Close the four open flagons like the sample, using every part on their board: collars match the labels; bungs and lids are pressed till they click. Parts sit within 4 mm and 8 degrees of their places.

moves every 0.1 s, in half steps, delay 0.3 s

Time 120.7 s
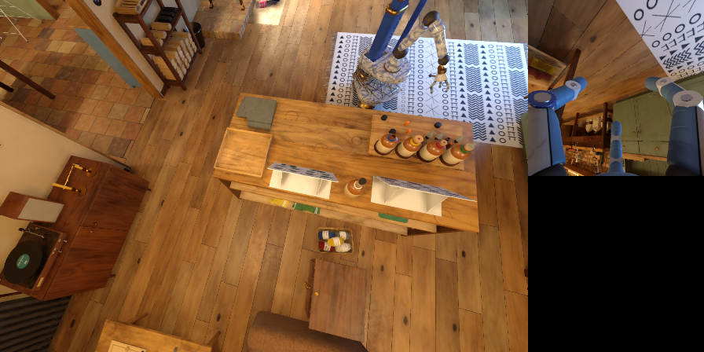C570 R832900571527585454596474508094t500445647i547527647m452528647e779802657

B480451445
B479449443
B479448442
B478447440
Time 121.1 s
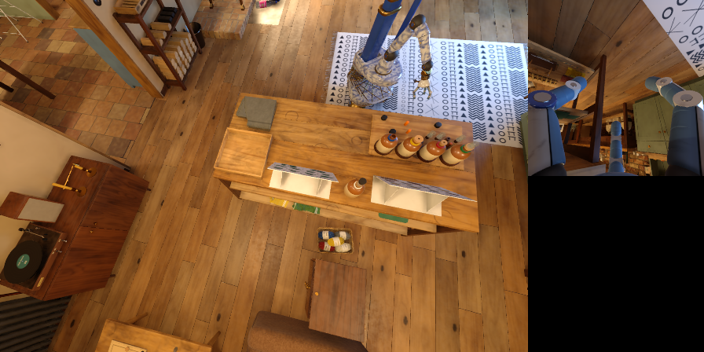C570 R792901559520585451596474493094t500445647i547528647m452528647e753802652

B478446439
B477444438
B477443437
B476443436
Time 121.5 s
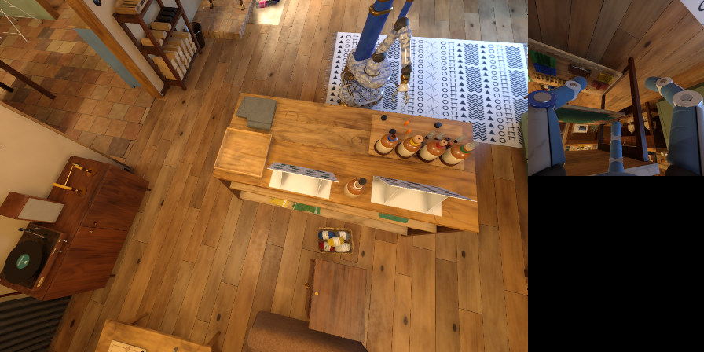C570 R739900552510585448593473474094t500445647i547528647m452528647e723802651

B476443435
B476442435
B476441435
B475441434
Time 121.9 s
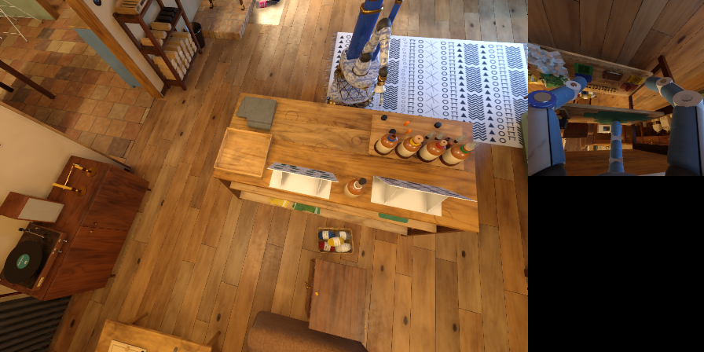C570 R695900555501585447587474459094t500445647i547528647m452528647e692802656

B475441434
B477440434
B475443435
B476442435
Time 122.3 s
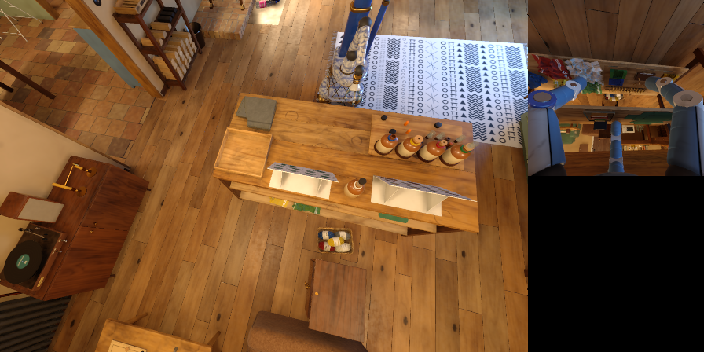C570 R641902567492585448577473443094t500445647i547527647m452528647e660802668

B476443436
B477444437
B477444437
B477445438
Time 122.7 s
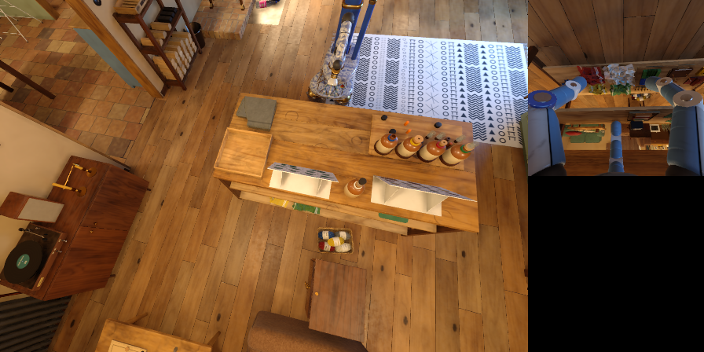C570 R597901590481585451566473429094t500445647i547527647m452528647e634802686

B478446440
B478448440
B479450441
B480450445
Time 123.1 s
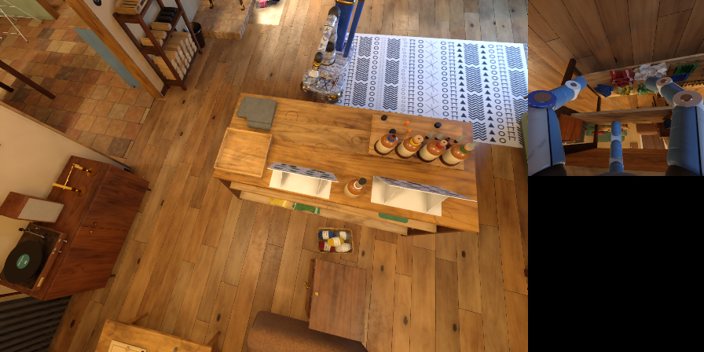C570 R553899624471584455550473418094t500445647i547527647m452528647e610802706

B481451447
B482455449
B482455450
B483457453
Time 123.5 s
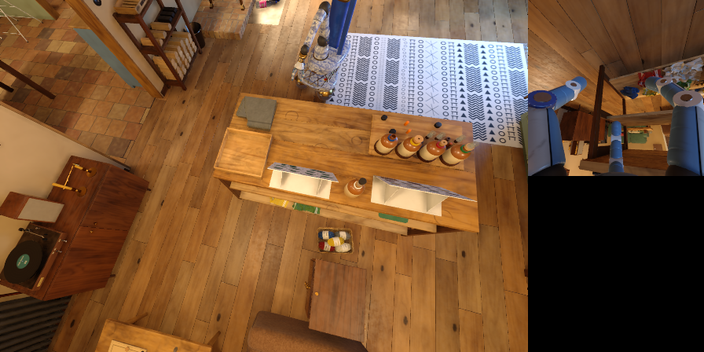C570 R527901649465585460538474411094t500445647i547528647m452528647e592802727

B484459455
B485461457
B486464460
B487466463
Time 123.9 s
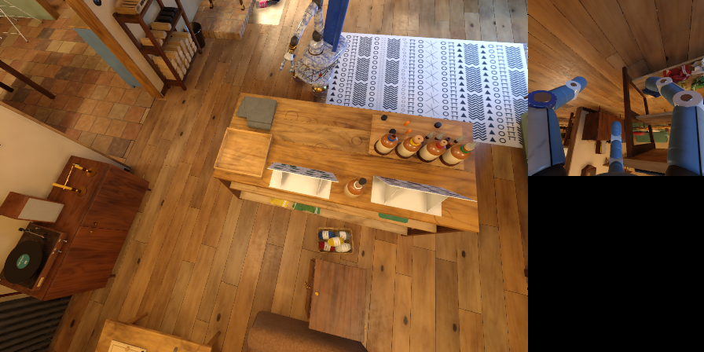C570 R505901682460585465525473407094t500445647i547527647m452528647e581802749

B488468465
B489471468
B490474471
B491477474
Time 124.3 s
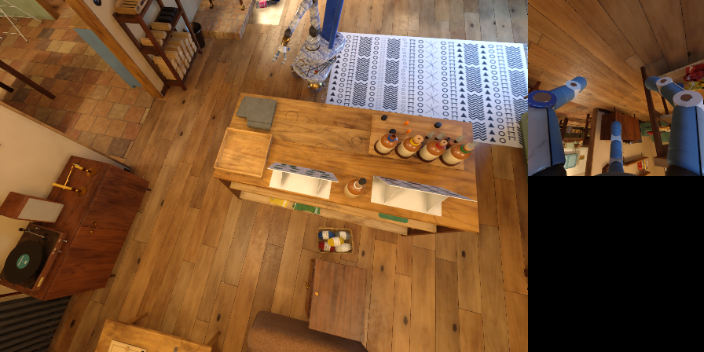C570 R489901711456585470513473404094t500445647i547527647m452528647e573802767

B492479477
B494482480
B495485483
B496488486
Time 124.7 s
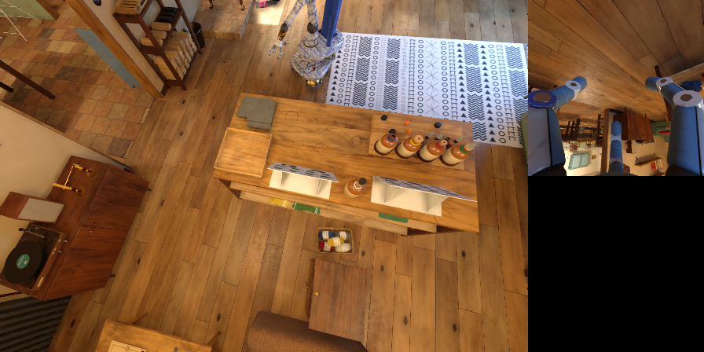C570 R482901728454585474507473404094t500445647i547527647m452528647e570802779

B496490490
B497493493
hold
B501499499
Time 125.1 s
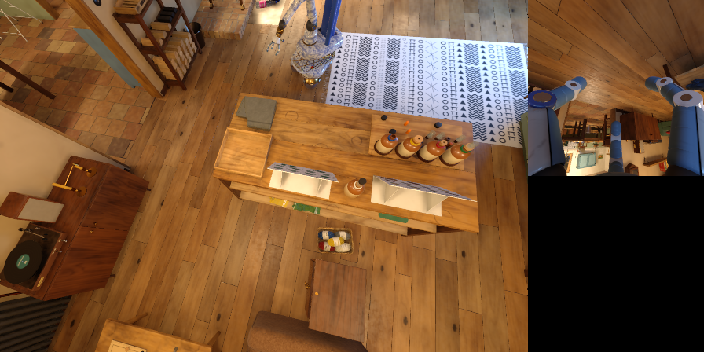C570 R479901739453585475502473404094t500445647i547527647m452528647e568802786

B503497501
B507494503
B510491505
B514488506
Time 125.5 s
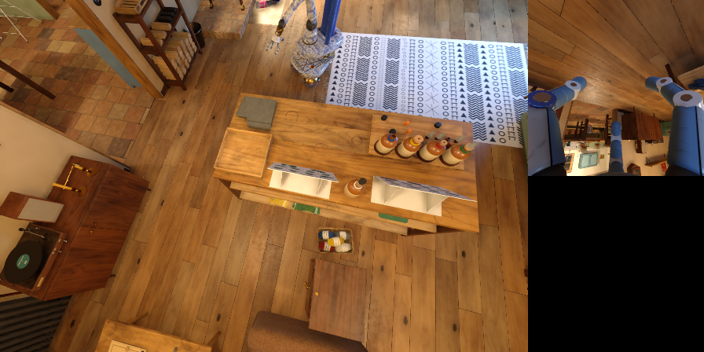C570 R477901740453585476502474404094t500445647i547527647m452528647e567802788

B517484508
B521481509
B524478511
B527475512
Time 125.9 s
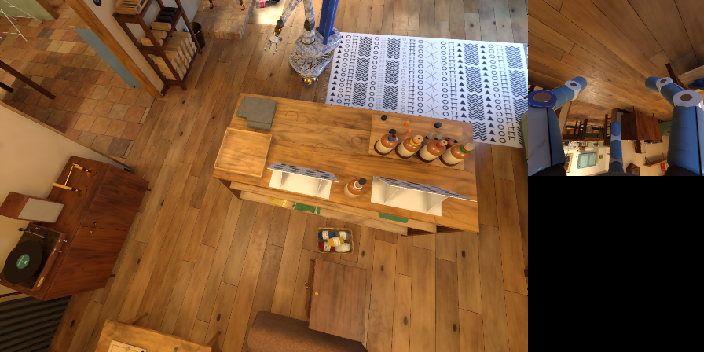C570 R470901740453585475504474404094t500445647i547528647m452528647e560802789

B530473514
B534470515
B537467516
B539465517
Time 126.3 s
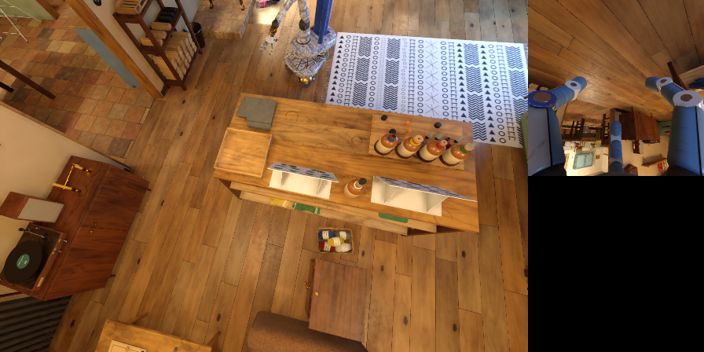C570 R459901740454585473507474404094t500445647i547527647m452528647e546802791

B542463518
B544460520
B546458521
B549456521
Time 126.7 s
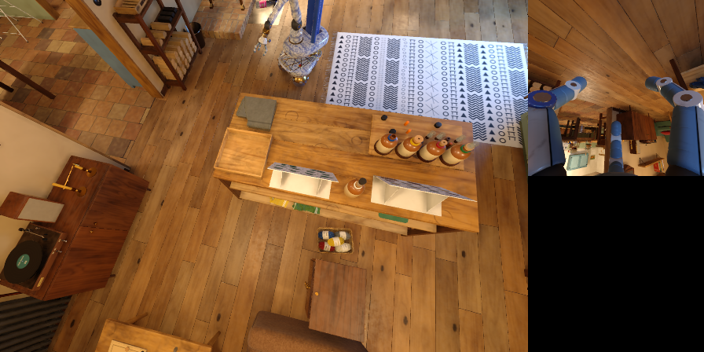C570 R438901738456585471512474404094t500445647i547527647m452528647e525802794

B551455522
B552454523
B554453524
B556451524
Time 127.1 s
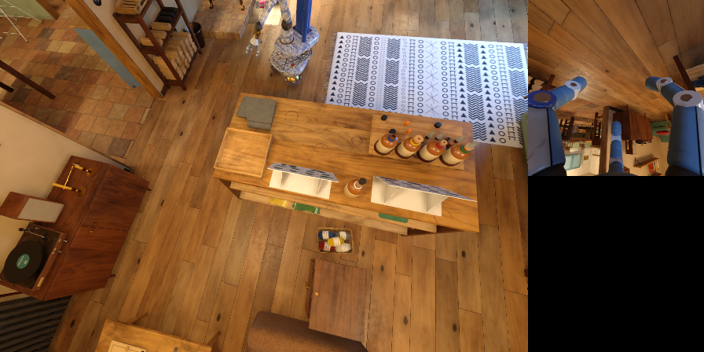C570 R416901734458585468519474405094t500445647i547527647m452528647e499802796

B556450524
B557449525
B558449525
B558448526
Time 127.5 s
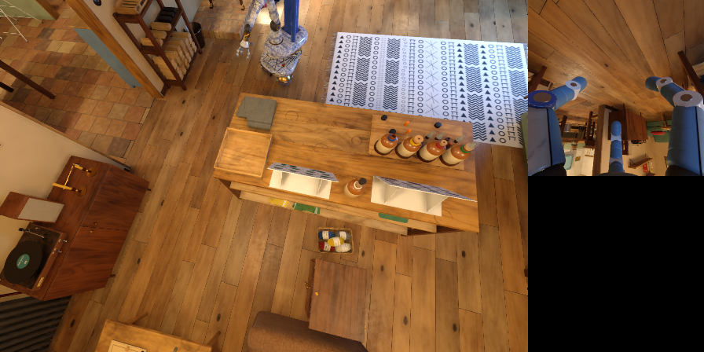C570 R390901729460585465525474407094t500445647i547527647m452528647e470802797

B558448526
B558449525
B558449525
B557449525
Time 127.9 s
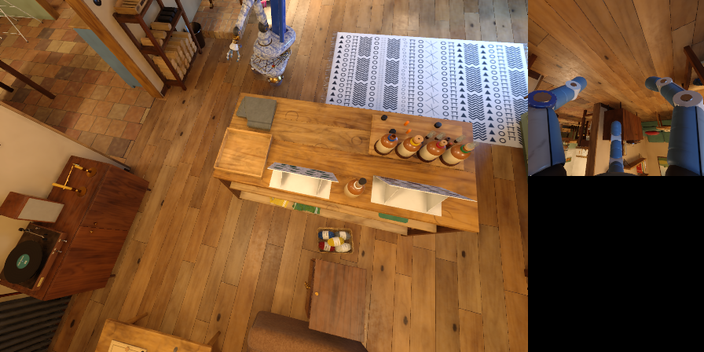C570 R368901722463585462531473409094t500445647i547527647m452528647e438802795

B556450525
B555452524
B555452524
B553453523
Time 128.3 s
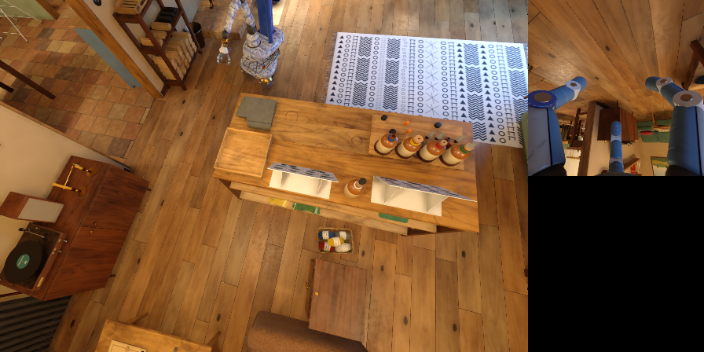C570 R343901713465585460538474411094t500445647i547527647m452528647e408802791

B551454523
B548456521
B547458520
B545461520
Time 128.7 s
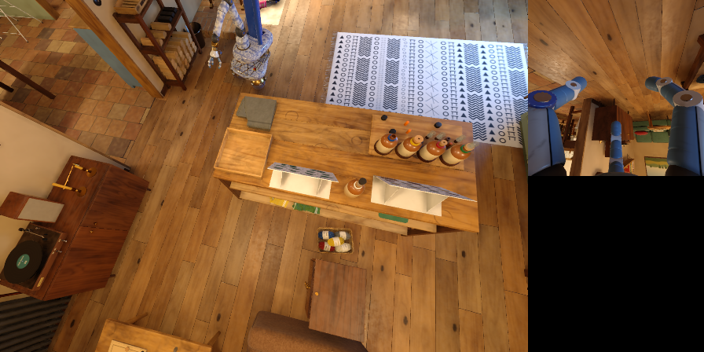C570 R318901702469585457545474415094t500445647i547528647m452528647e380802785

B542463519
B539464517
B537466516
B534469515
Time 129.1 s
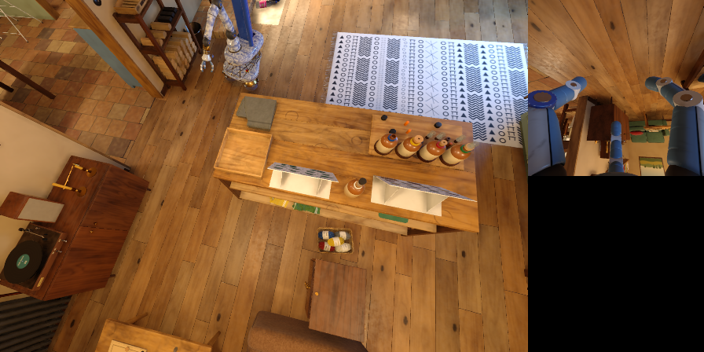C570 R302901693471585456549474417094t500445647i547528647m452528647e357802778

B531472514
B528475512
B525478511
B521481510
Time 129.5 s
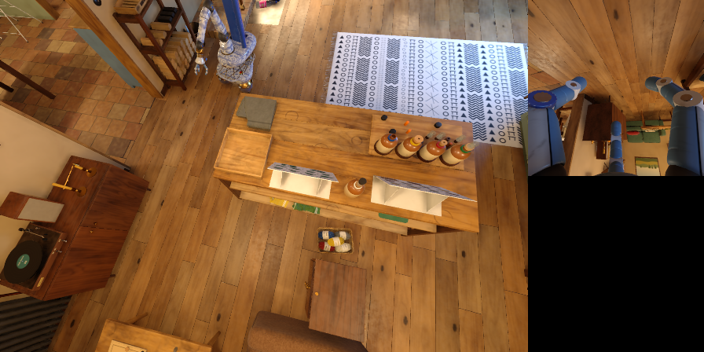C570 R288901685473585455553474419094t500445647i547527647m452528647e339802772

B517484508
B514487506
B511490504
B507494503
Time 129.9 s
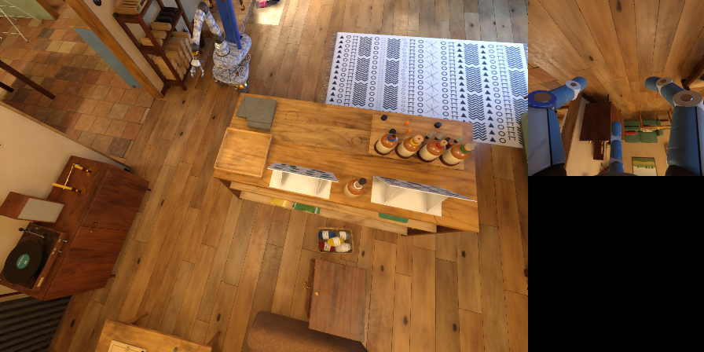C570 R279901679474585454555474421094t500445647i547527647m452528647e328802768

B503497502
hold
hold
hold
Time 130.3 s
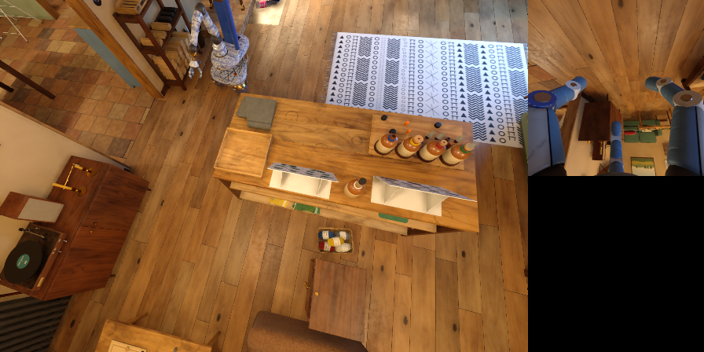C570 R276901677475585454556474421094t500445647i547527647m452528647e324802766

R493524492496502501500
R485554482493502505500
R479582474491502505500
R475596469489504506500
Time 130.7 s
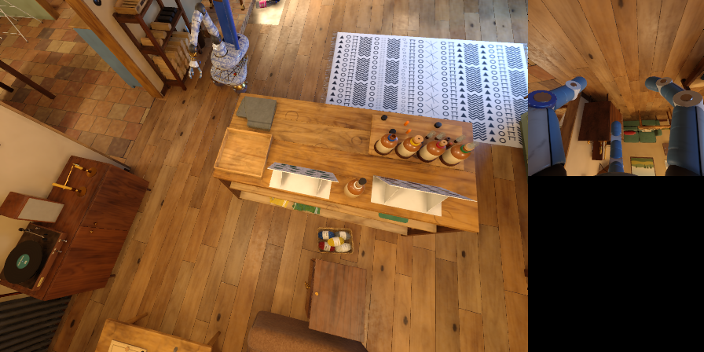C570 R276902677474584453556473421094t500445647i547528647m452528647e323802765

R470606466488504507500
R470608466488504507500
R470608466488504507500
R471608464488504509500
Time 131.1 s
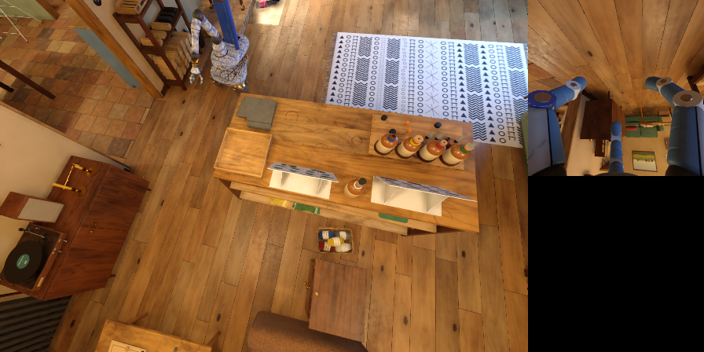C570 R271922670470580448555470422094t500445647i548528647m452528647e317809748

R470608464488504509500e468588405
R470608466486504508500
R468606467486504508500
R470608466486504508500
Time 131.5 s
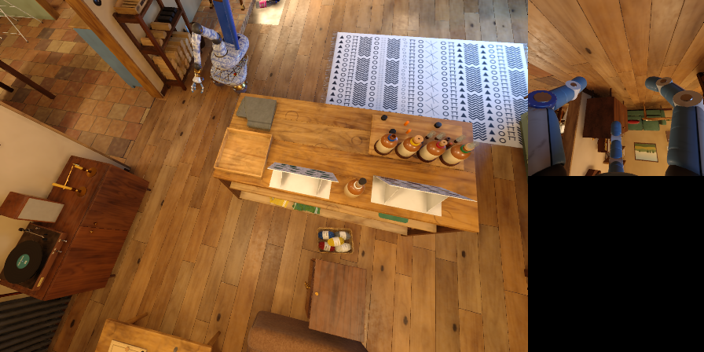C570 R264944662464574443555467423094t500445647i548528647m452528647e311825726

R470608464488504507500
R470608466488504507500
R470606466488504507500
R471606468488504509500
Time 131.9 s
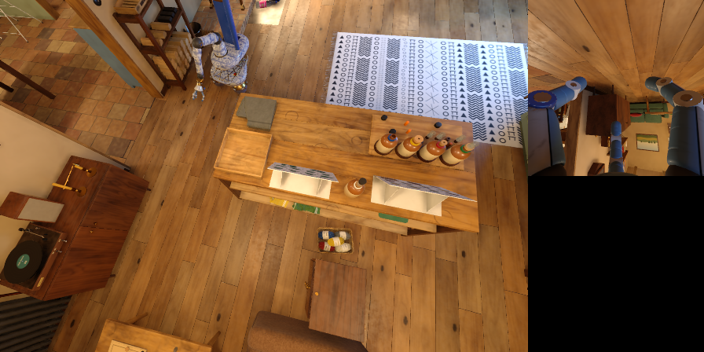C570 R258967655460567437555463425094t500445647i548528647m452528647e304848711

R475590473490504508500
R481568479491504505500
R489536489
hold
